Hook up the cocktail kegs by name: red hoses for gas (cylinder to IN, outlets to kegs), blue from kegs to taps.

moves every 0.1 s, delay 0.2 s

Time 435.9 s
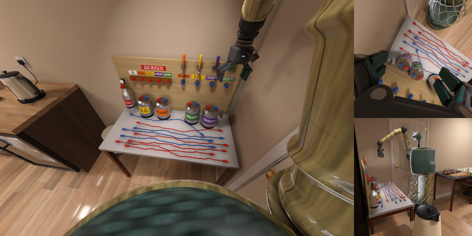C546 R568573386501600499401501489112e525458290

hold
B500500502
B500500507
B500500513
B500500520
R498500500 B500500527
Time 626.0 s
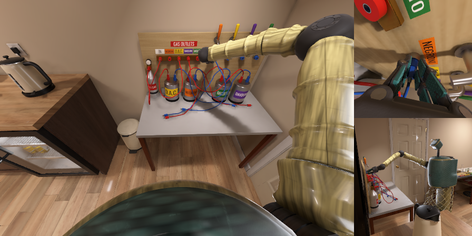C546 R567584490544535583558419504019e604522348

hold
hold
hold
R498498495
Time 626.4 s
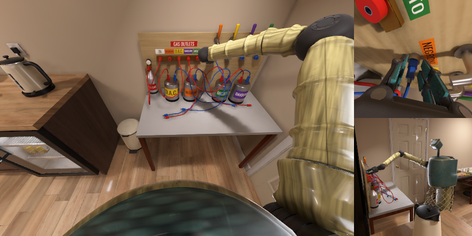C546 R566584490543535583558419504034e604522348

R492494487
R486489477500496501500e514491488
R481488467499490504500e528489479
R481491461498486506500e537491474
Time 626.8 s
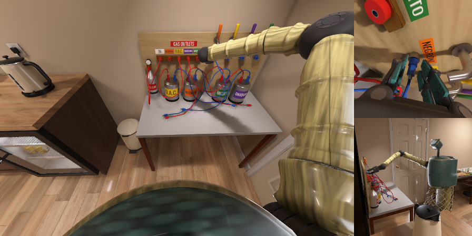C546 R564583486542535583558419505034e605521346

R482493461498484507500
R481496461498483508500
R481497461498484509500
R482496460498484509500
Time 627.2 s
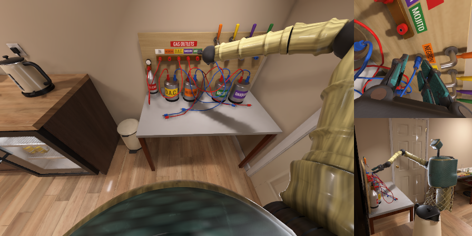C546 R555579467517541590563426522034e624517333

R482496460499483509500
R482497459499483510500
R481497459498484510500
R480499460498484510500
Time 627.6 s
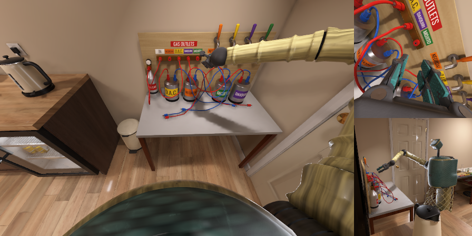C546 R547577450490543590566435538034e640520321

R478502462498483509500
R477506464497483509500
R476511466496483509500
R473516469495483508504
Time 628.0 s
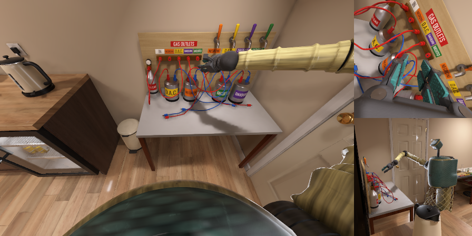C546 R538578433464543583563446556034e650526312

R471521473494482506500
R470527478494482505506
R468532482493483504500
R467538486492483502509
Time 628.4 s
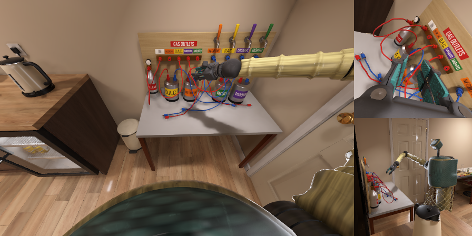C546 R526587421440544567551457574034e651526311

R466540491492483500500
R466543493491483500503
R467544495491484499500
R469544496491485499504
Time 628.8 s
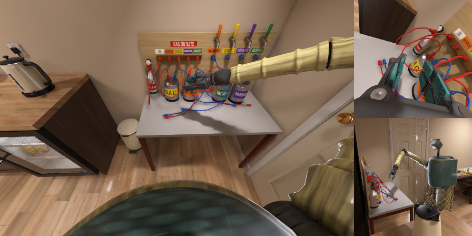C546 R514602416427549547534466588046e639516319

R469544496491485499500
R468544495491484499503
R468544495491484498500
R469543495492485498503
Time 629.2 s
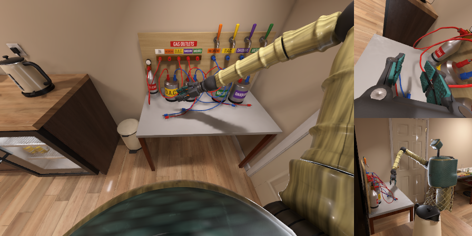C546 R501621414419555522512479597053e610507335

R469543495492486499500
R471541495492487499500
R474537496493488499500
R479528497495490499503
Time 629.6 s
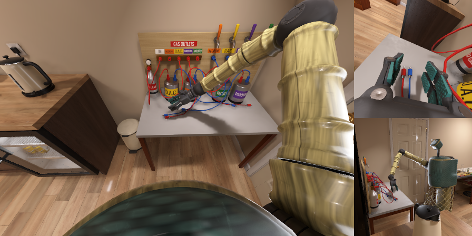C546 R488640412418558496489492599056e586515351

R485520498496493500500
R492511499498496500500
hold
hold
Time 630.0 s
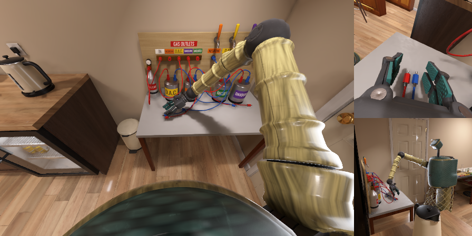C546 R480652411420557480476500597059e571525359

R500499499
hold
R500500500
R500501500500500500470
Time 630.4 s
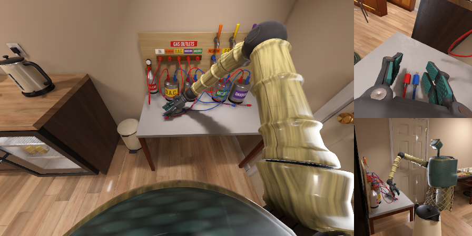C546 R479652411421557480475500597059e570527360

R501509499
R502518498499499500500
R502520498499498500500
R501518498
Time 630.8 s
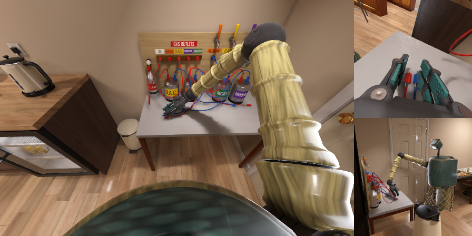C546 R480656411421557479475500597029e570530361

R501511495
R502509492
R502513494
R501515497499500499470
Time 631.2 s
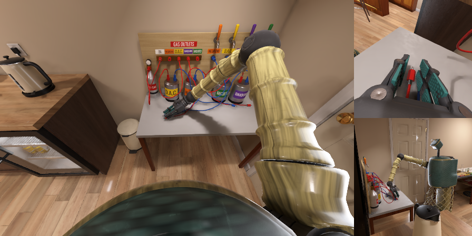C546 R480660409421557478473500596029e571533363

R501516497
hold
hold
hold
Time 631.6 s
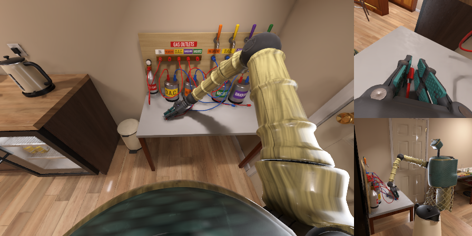C546 R481661409420556478473499596017e572534363

R499510498499500498500
hold
hold
hold
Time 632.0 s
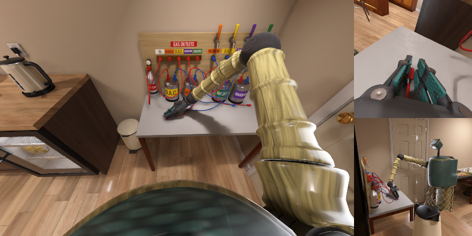C546 R481661409420557478473499596016e571534363

hold
hold
hold
hold
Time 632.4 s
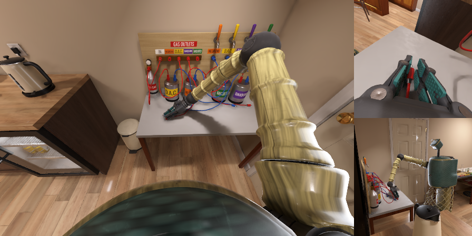C546 R481661409421557478473499596016e571534363

hold
R499499498499502499500
R500486499499504499500e500482494
R505469500499507499500e507470488
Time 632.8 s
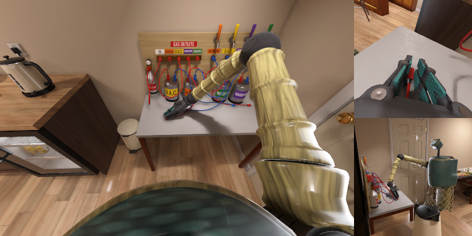C546 R481661408420557479474500597015e572533362

R509458501499510499500
R511461503500511499500
R507481501
hold
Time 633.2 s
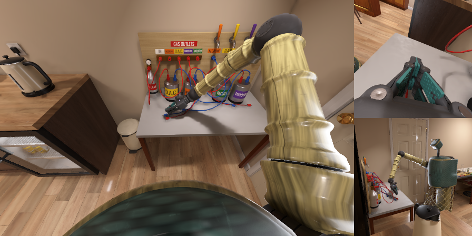C546 R484647409419557488486500599000e576523357

R499502501
hold
hold
hold
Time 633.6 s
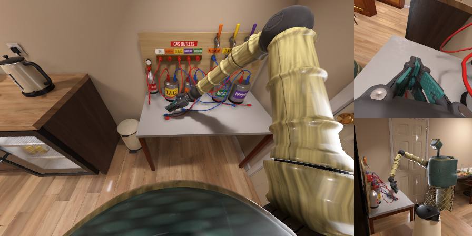C546 R485645409419558491489501599000e578518354

R495509499500498500535
R491516497500496500540
R490518496500496500540
R492514497500496500540
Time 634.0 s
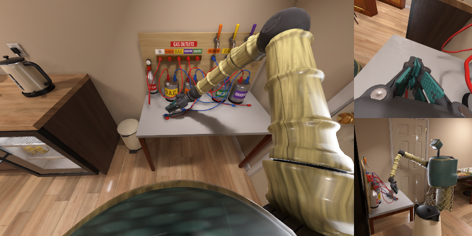C546 R483647409419558489487501599008e577519356

R495508498500498500519
hold
hold
hold
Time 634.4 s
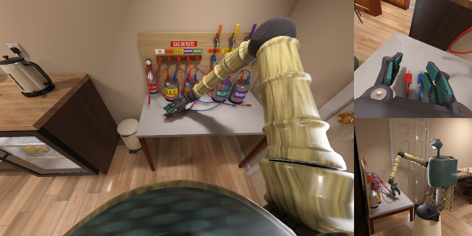C546 R481652408420558485483501598060e574524358

R500504500500497500470
R500509500500494501500
R500514501500492501500
R500516501501492500500
R500516501501494500500
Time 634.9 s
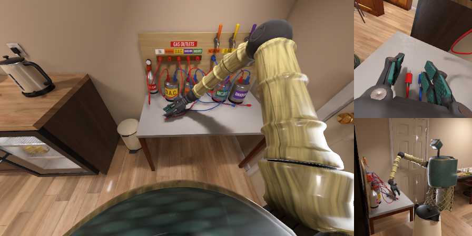C546 R481655408420557481477501597030e571528360

R500515500500497500500
R500513500500499500500
R500511500
R500506500
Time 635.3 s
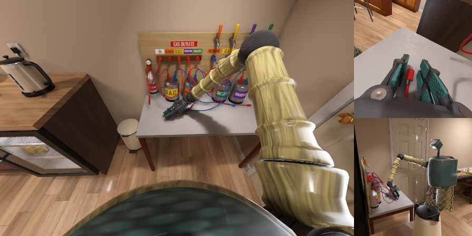C546 R481662408422557475469500595030e569534363

hold
hold
R499501500500500500470
hold
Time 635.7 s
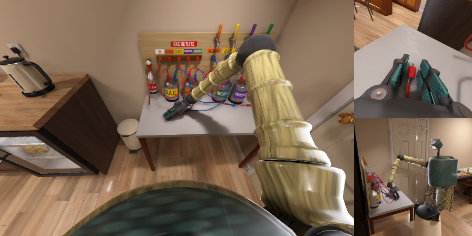C546 R481664408422557475469500595030e569536363

hold
hold
R500494500500501500500
R500482500500502500500
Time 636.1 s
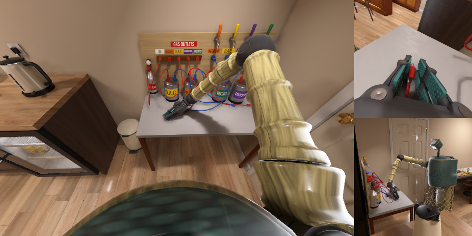C546 R481664408422557475469500595019e569536363

R503467501500506500500
R509455502500510500500
R516450503500514500500
R521450505500517500500
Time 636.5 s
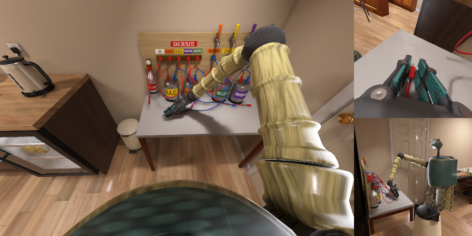C546 R482654409420557480476500597019e571530361

R524451506499518500500e532458470
R525451506499518500500e531460467
R525451506500519500500e531463465
R524452506500519500500
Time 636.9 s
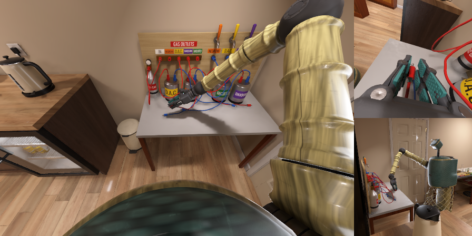C546 R491633411418557501501500600019e585512349

R525451506500519500500
R525452505500519500500
R524452506500519500500
R525452508499519500500
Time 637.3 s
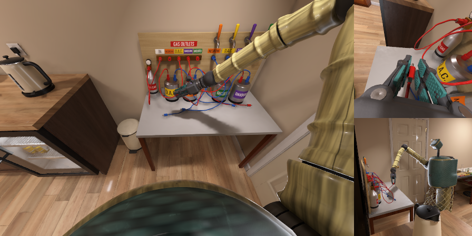C546 R502611414422557525530500595019e598496333

R524455510499519500500
R523460513500519500500
R523465518500520500500
R523471523500519500500
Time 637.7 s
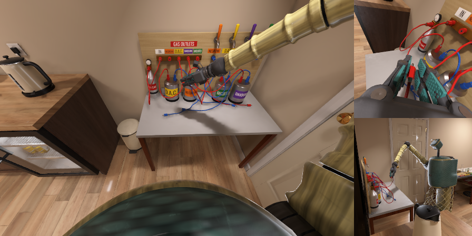C546 R515589419434557548559501581019e609483314

R522475529500519499500
R521480533500520499500
R520486538500520500500
R522492543500520501500
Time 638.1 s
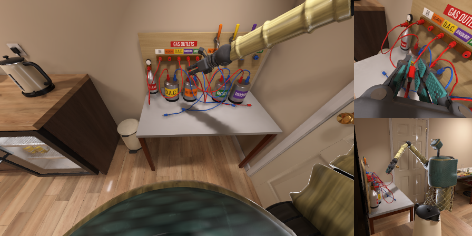C546 R523579429448558563577500563019e613482310

R521496548500519500500
R517498550501519499500
R515500551501520500500
R518502552501520500500
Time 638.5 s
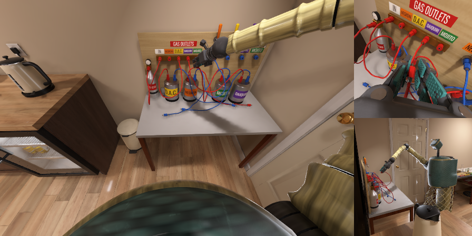C546 R532576447468558575592501539019e619493317

R516506551501517500500
R510509547501514499500
R504511540501510499500
R500511529501506500500
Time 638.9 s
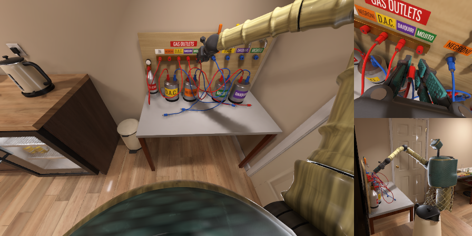C546 R540579472492558581600501510019e606499332

R499508516
R499504506
hold
hold
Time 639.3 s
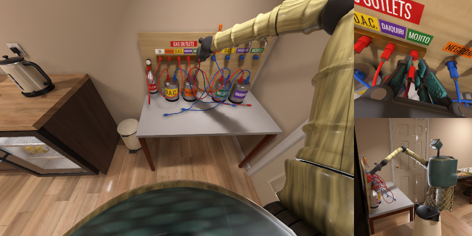C546 R540582480496557582600501504019e601503338

R499500500
hold
hold
hold
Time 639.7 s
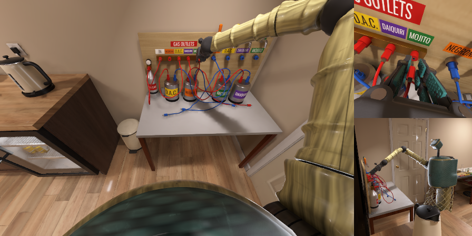C546 R540582481496557582600501505019e600503338

hold
hold
hold
R499500505500501500500
R499501509501502500500
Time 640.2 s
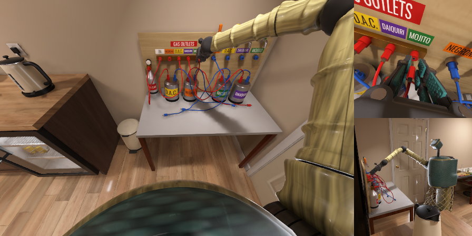C546 R540582481496557582600500505019e600503338

R498502509
R499500507
R500498505
R500499505
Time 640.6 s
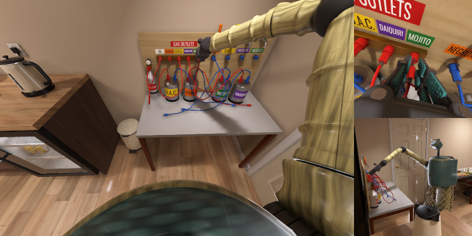C546 R539583484497557582600500503019e598505340

R500500507
R500501508
R500501507
hold
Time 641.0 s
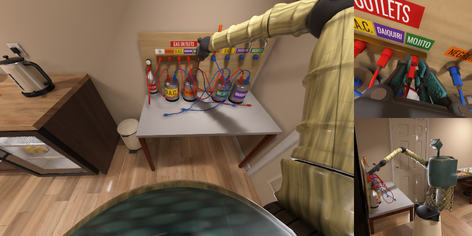C546 R539582486497557582600501503019e597506342

hold
hold
R501502509
R501502513
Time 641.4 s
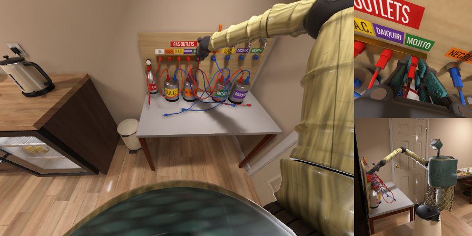C546 R539582487497557582600501503019e596506342

R501502517
R501503519
R502503519
R502503517504501500500
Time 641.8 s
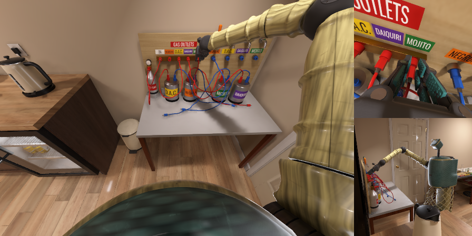C546 R539582489497559581600501503019e595507344

R502502510
R501501506
R500500502
R500500500
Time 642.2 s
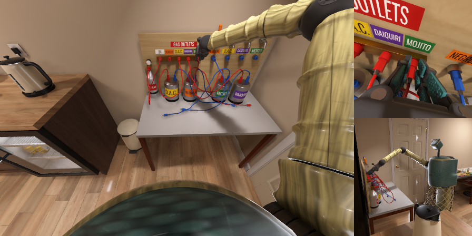C546 R539582489497558581600501503019e595507344

R499499499
hold
hold
R499499500500500500515
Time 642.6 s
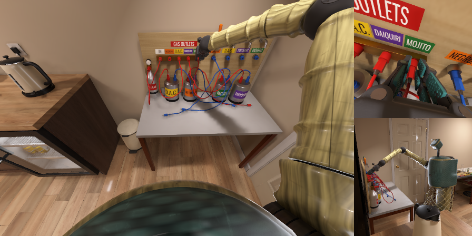C546 R539582489497557582600501503019e596507343

hold
hold
hold
R500496495
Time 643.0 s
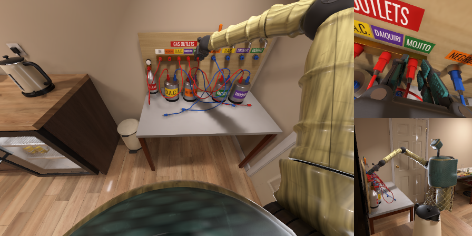C546 R539582489497557582600501503034e596507343

R500489487
R498484475500498500500
R493484463500494499500
R489488455500489499500
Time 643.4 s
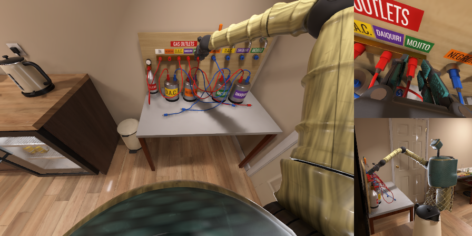C546 R539580486497557582600501503034e597505341

R485494451500485500500
R483499450500483500500
R481500449499482500500
R481500449499482500500e523490474
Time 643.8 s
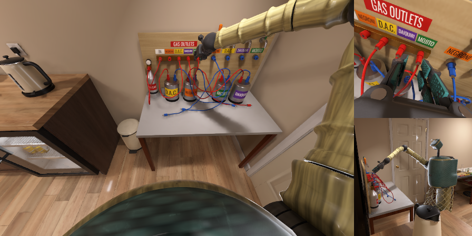C546 R534575465483556581598500521034e612498327

R480500448499482500500e519489474
R480503450499481500500e514488477
R479507453500481500500e505485480
R477513457500480500500e493480485
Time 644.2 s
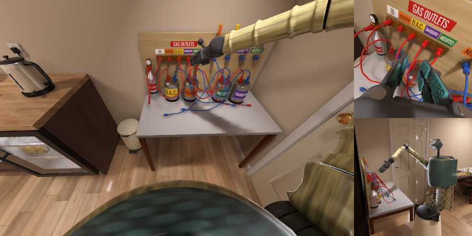C546 R526575443463557573589500545034e621494317

R475519461499480500500e475472490
R475524467499481500500e461470497
R475529473500481500500e460478506
R474536477499480500500
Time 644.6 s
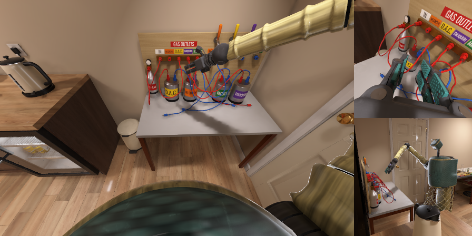C546 R517581425444557560573500568034e616487313

R474540483499481500500
R473545488500481500500
R474546492500482500500
R475547495500482500500
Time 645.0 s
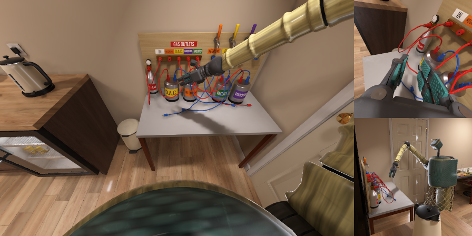C546 R507595417431557544554500584034e606485319

R474547495500483500500
R474547494500483500500
R475547494500483500500
R475547496500483500504
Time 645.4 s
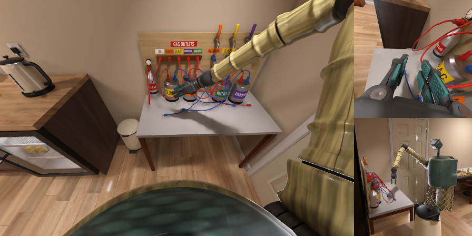C546 R496615414422557524529500596034e596497335

R474548499500483500500e461535533
R475546504500484500516
R476542509500486500500
R481532512501489500510
